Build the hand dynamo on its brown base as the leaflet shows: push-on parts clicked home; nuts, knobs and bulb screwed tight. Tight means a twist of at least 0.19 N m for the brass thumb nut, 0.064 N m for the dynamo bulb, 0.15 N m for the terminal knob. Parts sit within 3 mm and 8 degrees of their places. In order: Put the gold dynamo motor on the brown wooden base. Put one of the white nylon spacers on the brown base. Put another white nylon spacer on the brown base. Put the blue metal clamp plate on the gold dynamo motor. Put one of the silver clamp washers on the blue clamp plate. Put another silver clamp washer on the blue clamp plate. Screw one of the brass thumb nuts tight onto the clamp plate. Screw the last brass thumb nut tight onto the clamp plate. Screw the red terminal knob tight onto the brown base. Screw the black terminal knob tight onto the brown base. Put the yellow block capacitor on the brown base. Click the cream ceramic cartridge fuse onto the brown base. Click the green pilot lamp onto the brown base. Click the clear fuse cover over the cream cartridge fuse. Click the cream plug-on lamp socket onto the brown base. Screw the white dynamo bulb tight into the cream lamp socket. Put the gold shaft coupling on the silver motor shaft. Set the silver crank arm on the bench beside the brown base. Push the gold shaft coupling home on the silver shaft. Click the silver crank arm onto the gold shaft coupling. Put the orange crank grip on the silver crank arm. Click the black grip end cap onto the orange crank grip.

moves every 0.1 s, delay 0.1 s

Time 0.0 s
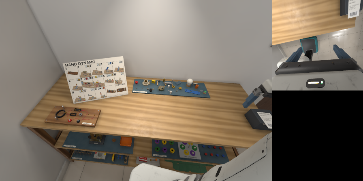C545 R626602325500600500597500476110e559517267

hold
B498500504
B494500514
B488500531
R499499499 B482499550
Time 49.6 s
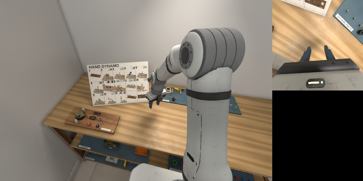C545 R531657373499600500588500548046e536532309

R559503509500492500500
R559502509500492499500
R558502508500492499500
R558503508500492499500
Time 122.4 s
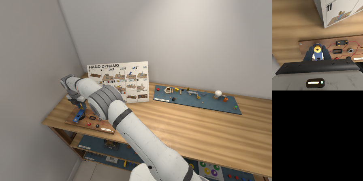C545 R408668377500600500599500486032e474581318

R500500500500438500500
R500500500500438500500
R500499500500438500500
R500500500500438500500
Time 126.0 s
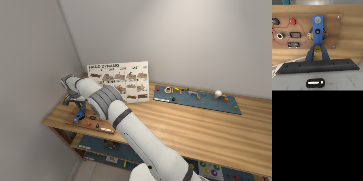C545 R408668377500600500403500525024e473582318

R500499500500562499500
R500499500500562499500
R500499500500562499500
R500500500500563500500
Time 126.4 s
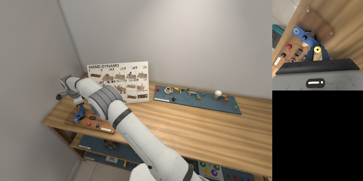C545 R408668377500600500456500590024e473581318

R500500500500563500500
R500500500500562500500
R500500500500562500500
R500500500500562500500
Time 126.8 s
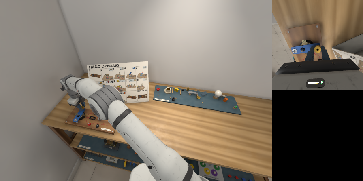C545 R408668377500600500541500591024e473582318

R500500500500563500500
R500500500500563500500
R500500500500562500500
R500500500500562500500
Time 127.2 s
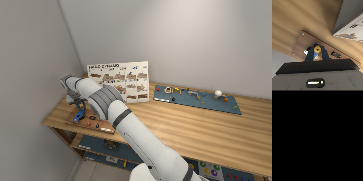C545 R408668377500600500596500527024e473582318

R500500500500562500500
R500500500500562500500
R500499500500562500500
R500500500500563500500
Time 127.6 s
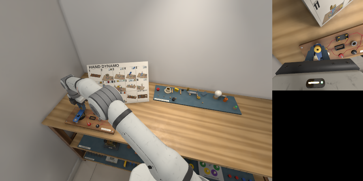C545 R408668377500600500583500445024e473582318

R500500500500563500500
R500500500500562500500
R500500500500562500500
R500500500500560500500
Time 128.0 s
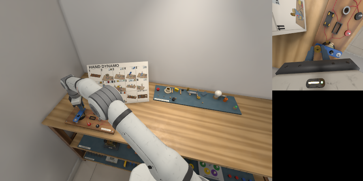C545 R408668377500600500511500401024e473582318

R500499500500554500500
R500499500500535500500
hold
hold
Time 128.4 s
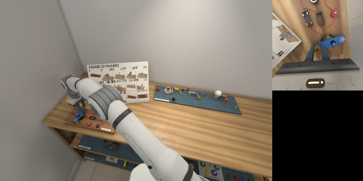C545 R408668377500600500451500413024e473581318

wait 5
R500498500500500500510
R500498500500500500507
hold
hold
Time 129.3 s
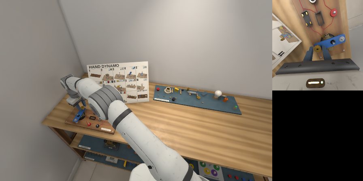C545 R408668377500600500451500413034e473581318

R500501499500494500500
R500500499500484500500
R500500500500469500500
R500500500500455500500
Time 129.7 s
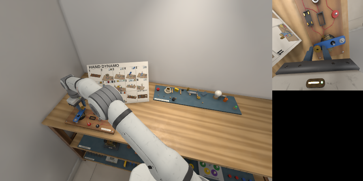C545 R408668377500600500460500409031e473581318

R501500500500447500500
R501500500500444500500
R500499500500443500500
R500500500500443500500
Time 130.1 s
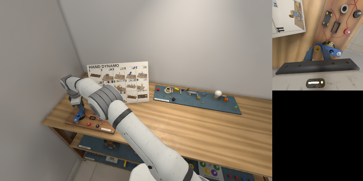C545 R408668377500600500527500404031e473581318

R500500500500443500500
R500500500500444500500
R500499500500444500500
R500500500500443500500
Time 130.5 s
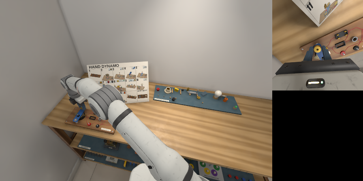C545 R408668377500600500587500451031e473581318

R500500500500443500500
R500500500500443500500
R500499500500444500500
R500499499500446500500
